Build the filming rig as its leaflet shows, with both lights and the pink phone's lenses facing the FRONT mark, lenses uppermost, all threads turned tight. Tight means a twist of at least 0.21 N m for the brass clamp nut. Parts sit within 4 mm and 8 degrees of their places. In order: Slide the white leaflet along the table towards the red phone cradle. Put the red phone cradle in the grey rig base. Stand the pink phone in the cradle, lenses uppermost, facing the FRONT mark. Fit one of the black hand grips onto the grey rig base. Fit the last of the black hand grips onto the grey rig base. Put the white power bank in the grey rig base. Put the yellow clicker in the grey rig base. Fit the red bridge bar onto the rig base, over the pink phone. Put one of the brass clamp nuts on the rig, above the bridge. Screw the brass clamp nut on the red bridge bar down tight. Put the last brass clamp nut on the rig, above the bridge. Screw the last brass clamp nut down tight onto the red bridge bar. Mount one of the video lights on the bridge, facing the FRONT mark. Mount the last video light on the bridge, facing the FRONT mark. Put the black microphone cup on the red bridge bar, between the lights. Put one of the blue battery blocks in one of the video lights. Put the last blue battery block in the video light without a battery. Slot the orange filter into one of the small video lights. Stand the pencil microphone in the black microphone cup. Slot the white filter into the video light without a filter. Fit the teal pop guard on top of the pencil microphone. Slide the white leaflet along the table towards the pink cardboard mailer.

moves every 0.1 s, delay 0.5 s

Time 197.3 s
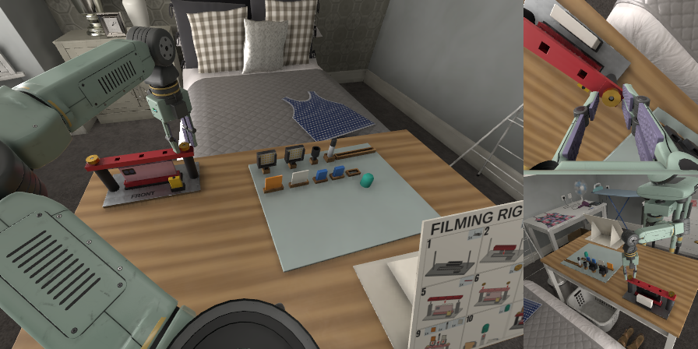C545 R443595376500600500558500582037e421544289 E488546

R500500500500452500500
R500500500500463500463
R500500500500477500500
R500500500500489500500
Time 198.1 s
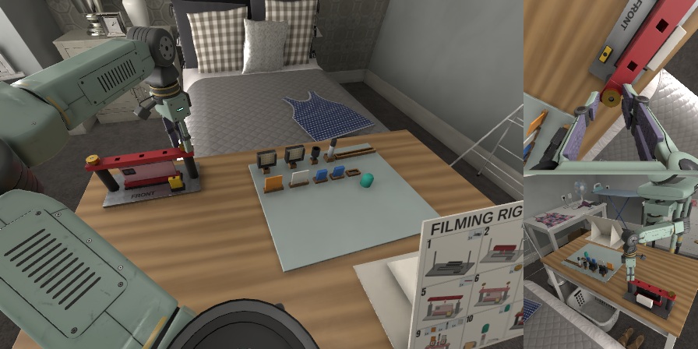C545 R443595376500600500425500566033e421542289 E488546

R500500499499552500500
R500500499499553500500
R500500499500553500500
R500500499500553500500
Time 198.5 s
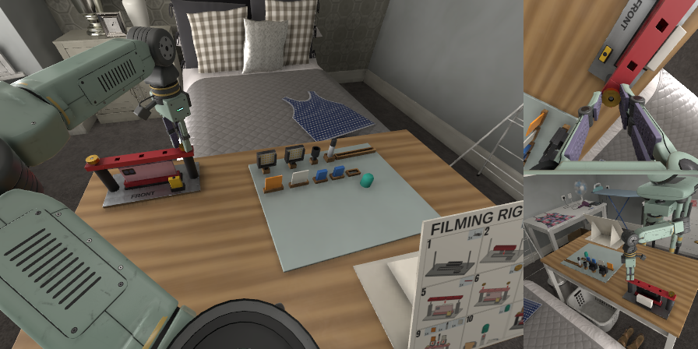C545 R443595376500600500432500573028e421542289 E488546

R500500500499552500500
R500500500499553500500
R500500500500554500500
R500500500500552500500e498511504
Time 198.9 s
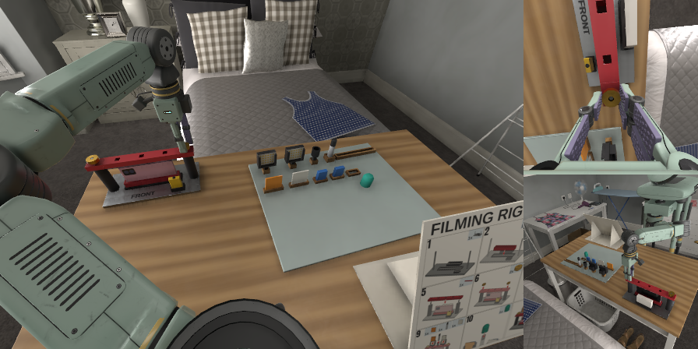C545 R443595376500600500500500600027e420546290 E488546

R500500500500553500500
R500500500500553500500
R500500500500554500500e500500500
R500500500500552500500e501495499
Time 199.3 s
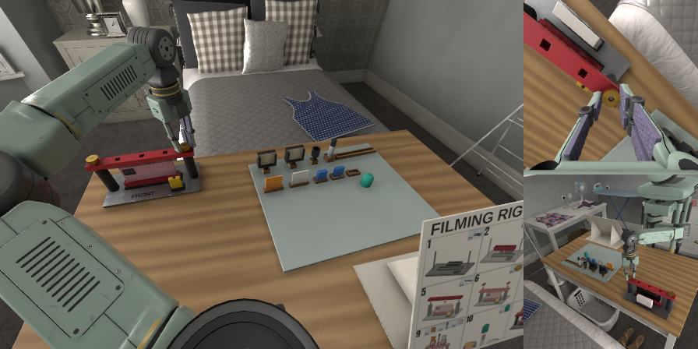C545 R443595376500600500569500572027e419550291 E488546

R500500499500553500500
R500500499500553500500
R501500499500553500500
R501500499500554500500e501495500
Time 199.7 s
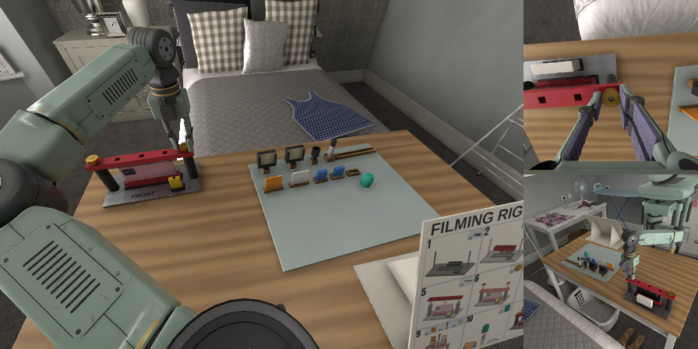C545 R443595376500600500600500503027e418554292 E488546

R501500499500553500500
R500500499500553500500
R500500499500554501500
R501500499500554500500e499503499
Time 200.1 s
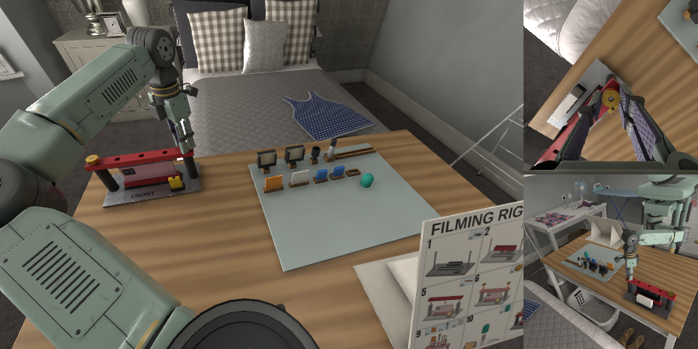C545 R443595376500600500574500433027e418554291 E488546

R501500499500554500500e501493498
R500500499500553500500
R500500499500552500500
R500500499500553500500
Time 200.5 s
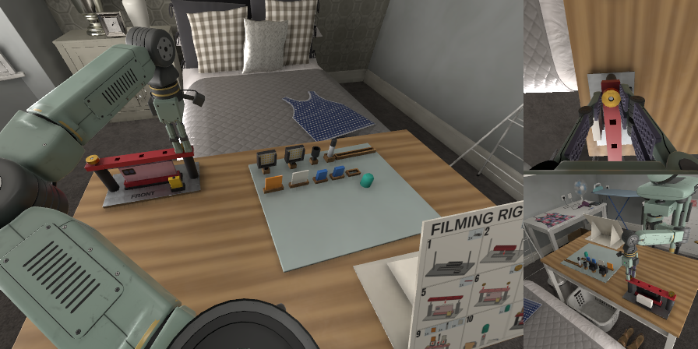C545 R443595376500600500515500401027e418554292 E488546

R500500499500553500500
R500500499500551500500
R500500499500543500500
R500500499500532500500
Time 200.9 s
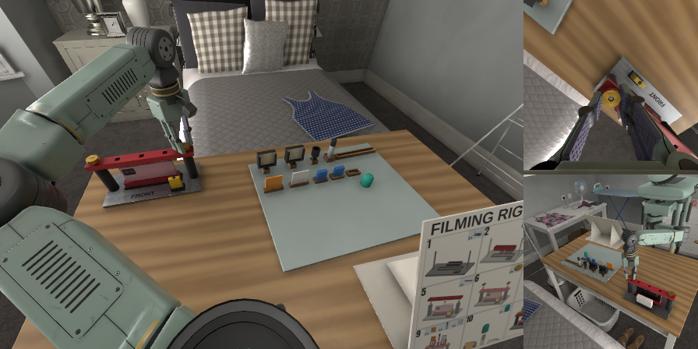C545 R443595377500600501434501425027e418554291 E488546

R500500499500517500500
R500500499500506500500
hold
hold
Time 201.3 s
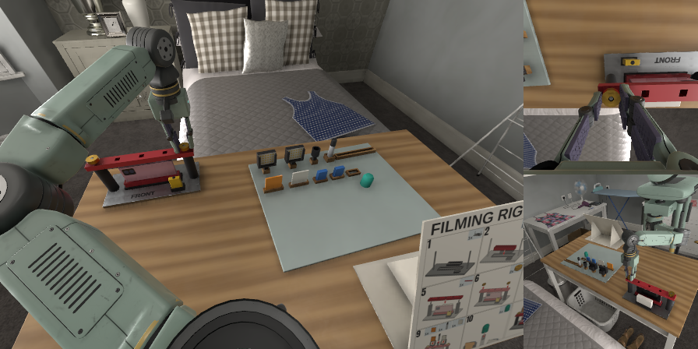C545 R443595376500600500402501482027e418557292 E488546

R500500499500495500510
R500499499500488500500
R500499499500472500500e502483495
R499500500500457500500
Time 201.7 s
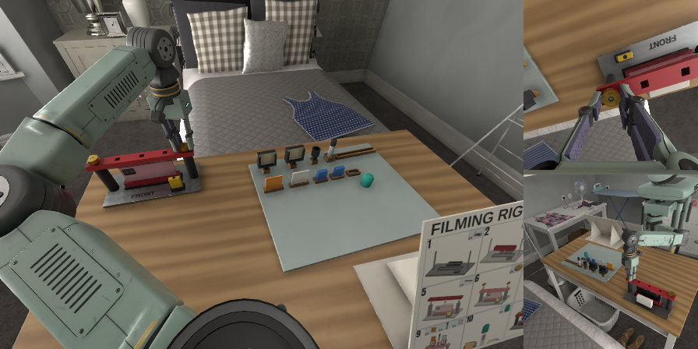C545 R443595376501600500401501512027e418558293 E488546

R499499500500451500500e502484495
R500500500500449500500
R500500500500449500500
R500501500500450500500
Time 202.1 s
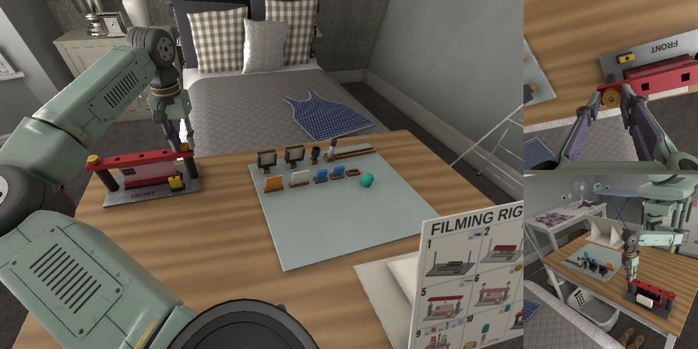C545 R443595376501600500400501505031e418558293 E488546

R499499500500449500500e501496499
R500499500500450500500
R500500500501449500500
R500500500501450500500
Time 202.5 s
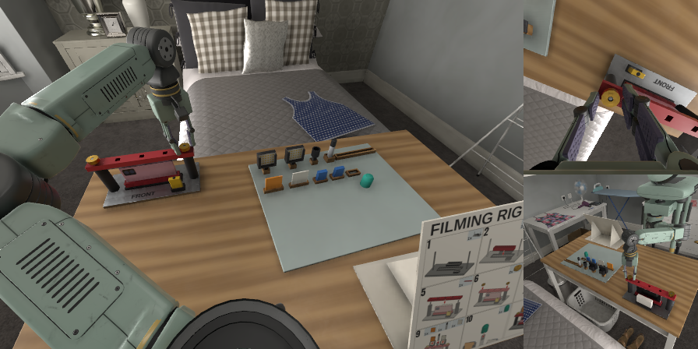C545 R443595376500600500424500434037e419551291 E488546

R500500500500450500500
R500500500500449500500
R500500500500449500500
R500500499500449500500e502496499
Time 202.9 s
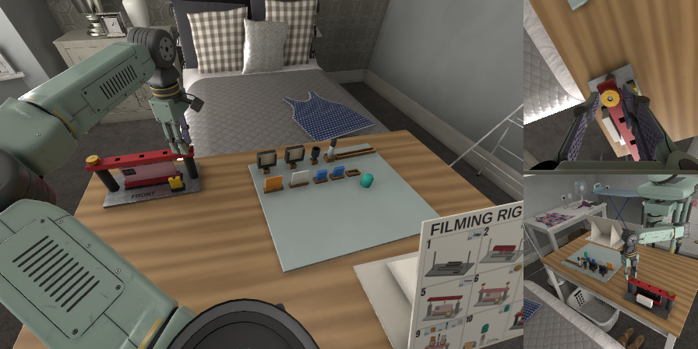C545 R443595376500600500489500401037e419548290 E488546

R500500500500449500500e498506501
R500500500500449500500
R500500500500450500500
R500500500500450500500e501499500
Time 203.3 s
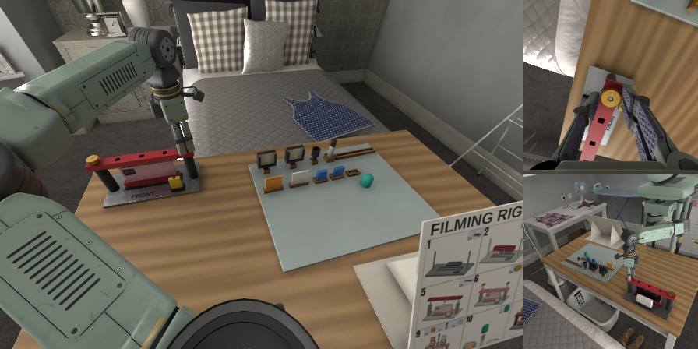C545 R443595376499600500559501419037e421544289 E488546

R500499500501456500500e497508501
R500500500500464500463
R500500500500478500500
R500500500500490500500
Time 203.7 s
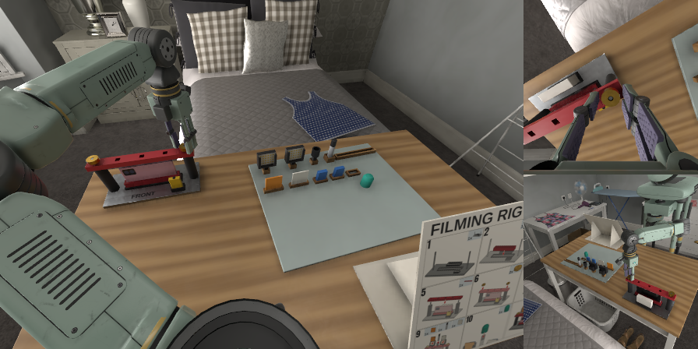C545 R443595376499600500598501481037e421544289 E488546

R499500500500502500500
R500500500500514500500
R500500500500530500500
R500500500500543500500
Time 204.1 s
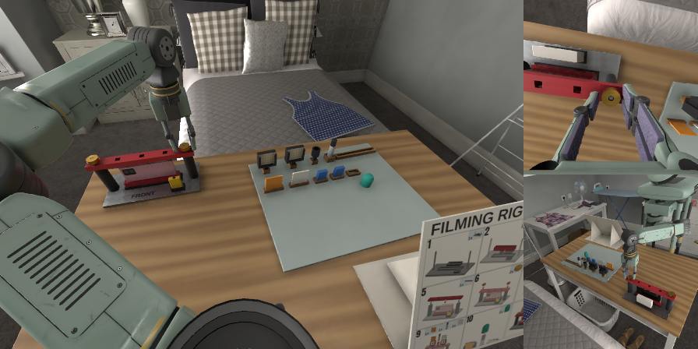C545 R443595376500600500592501538036e421544289 E488546

R500500500500548500500
R500500500500549500500
R500500500500550500500
R500500500500551500500
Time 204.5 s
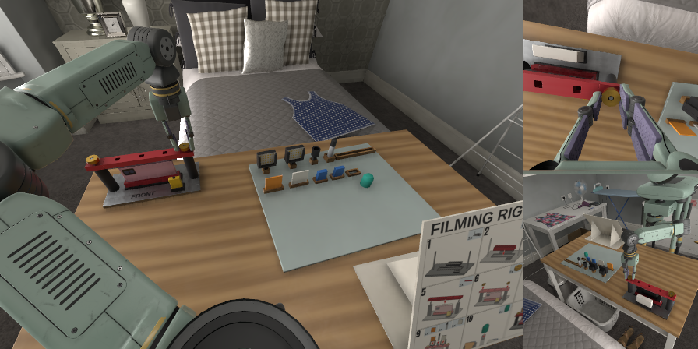C545 R443595376499600500596501529028e421544289 E488546

R501500500500550500500
R501500500500549500500
R501500499500550500500
R501500499500550500500
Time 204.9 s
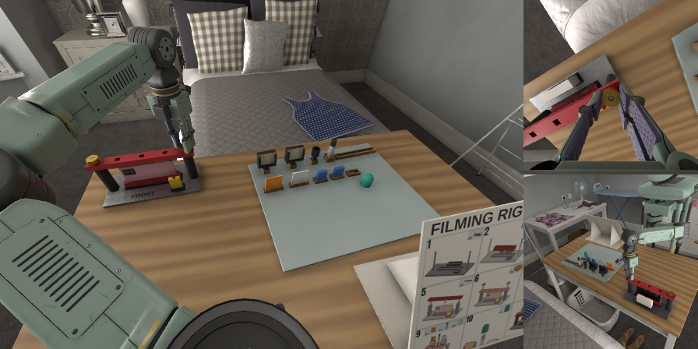C545 R443595376499600500595501470027e420548290 E488546

R501500499499550500500
R501500499499550500500
R501500499500549500500e501495499
R500500499500551500500
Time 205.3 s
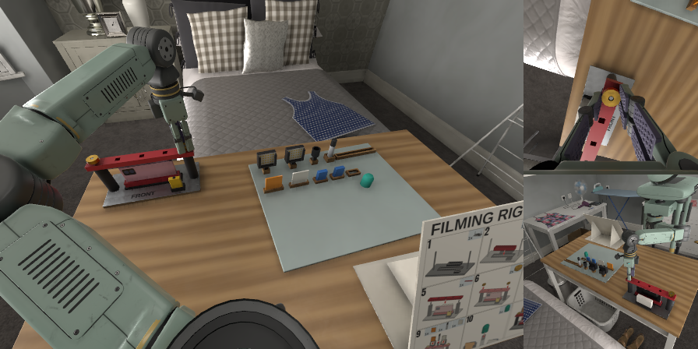C545 R443595376500600501542501409027e419552291 E488546

R500500499500550500500
R500500499499548500500
R500500499500537500500
R499500500500523500500
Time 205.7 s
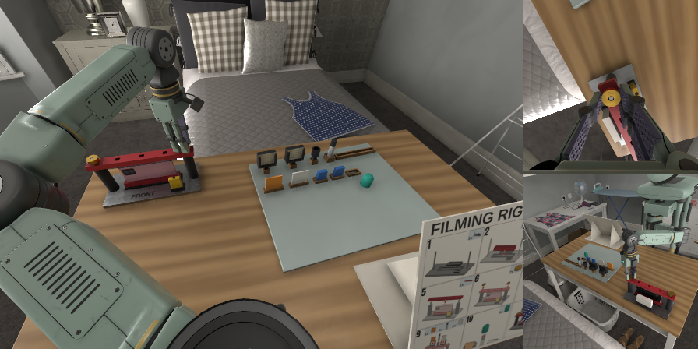C545 R443595377500600501471501404027e418555292 E488546

R499500501500511500500
hold
hold
R499500501501508501500
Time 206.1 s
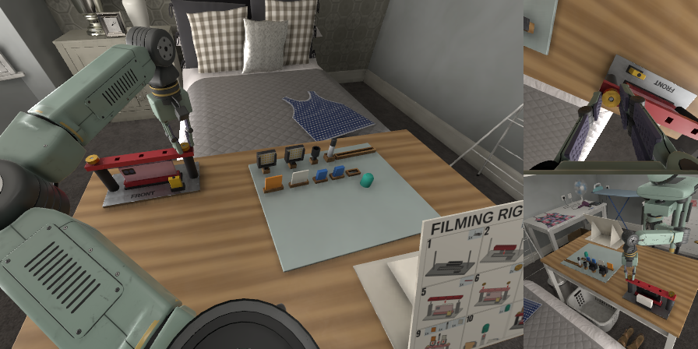C545 R443595376501600500416501445028e418555292 E488546

R499500501501516501500
R500500501500519500500
R500500501500518500500
R500500501501513500500
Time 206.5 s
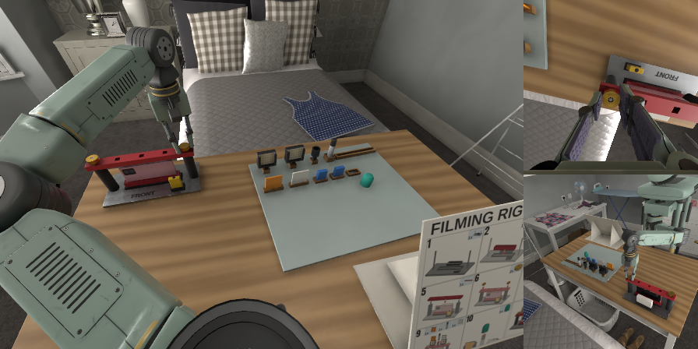C545 R443595376501600500410501457027e418556292 E488546

hold
hold
R500500501500502500510
hold
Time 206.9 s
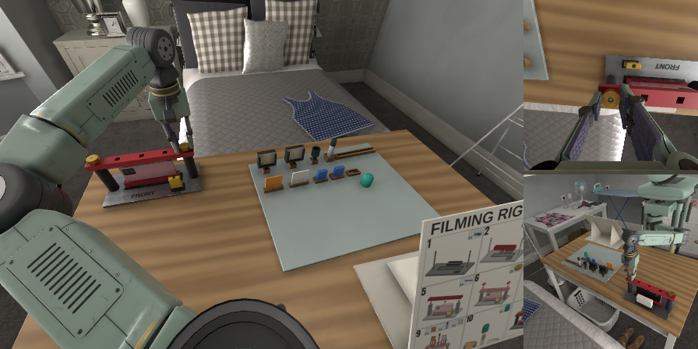C545 R443595376501600500403500476027e418557292 E488546

hold
hold
hold
hold
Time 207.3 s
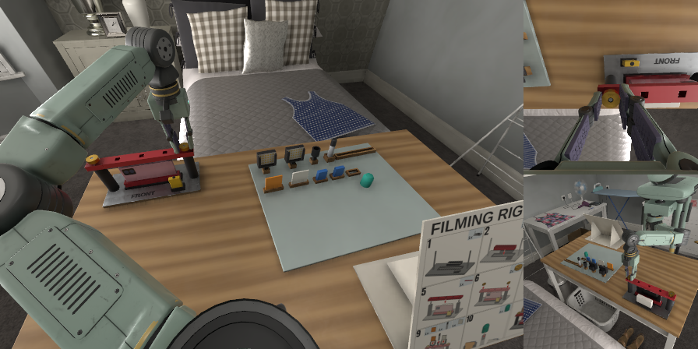C545 R443595376501600500402501482027e418557292 E488546

R503488501
R508476501500499500535
R518479502500496500500
R526489503500492500500
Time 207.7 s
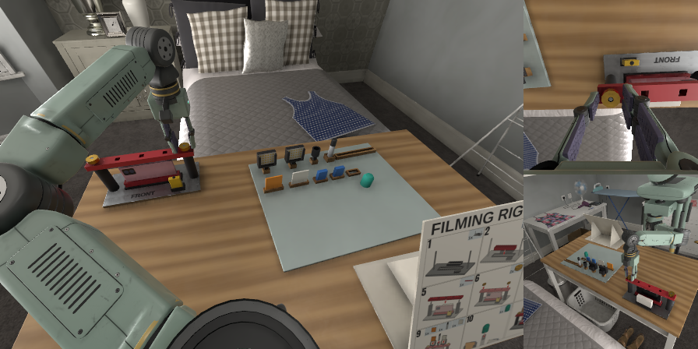C545 R443595376501600500401501484037e418557292 E488546

R523497502500487500500
R514499501500483500500
R510500501500480500500
R510501501500480500500
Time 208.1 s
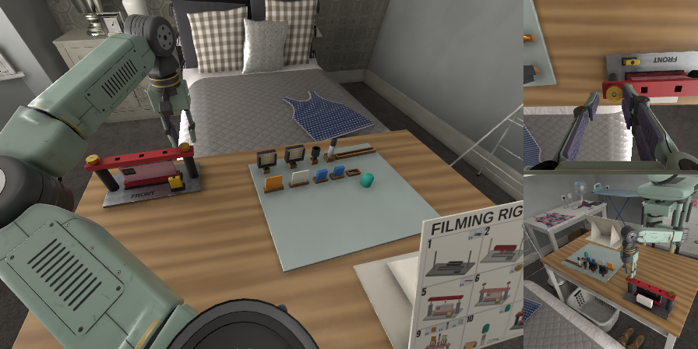C545 R445589376501600500402501482038e419554293 E488546

R510501501500481500500
R509501501500481500500
R509501501500481500500
R509501501500481500500
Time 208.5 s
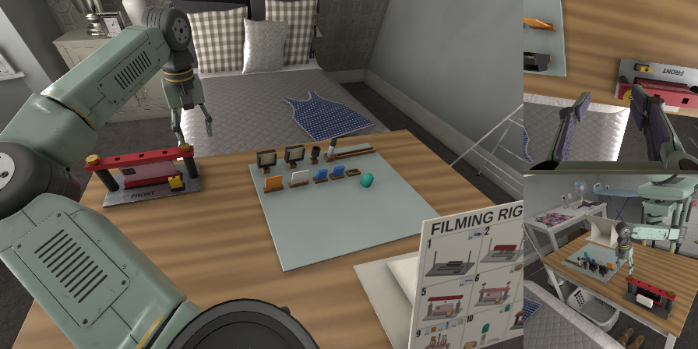C545 R453587377500600500407500462069e422552296 E488546

R509501501500481500500
R510501501500481500500
R510502501500481500500
R509502501500481500500
